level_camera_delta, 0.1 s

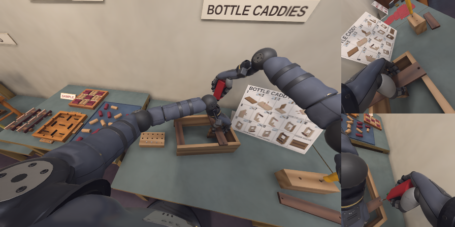R 256 362 495, -1 100 0, -65 0 76, 36, tips 15 21 124, 21 73 125, 4 71 125, -12 69 122, -27 68 109. L 273 538 363, -2 100 -8, -100 -2 -5, 40, tips 15 -19 124, 21 -74 126, 4 -74 126, -13 -74 122, -28 -69 109. Base. Head 20 47. Camera 653, 0 73 68, 100 0 0

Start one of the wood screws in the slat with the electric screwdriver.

R499504499500500500485t501535488i499479494m501488495r501495499l500500500 L500501500500500500485t502480496i500510498m500507498r500502500l500500500 B500500500
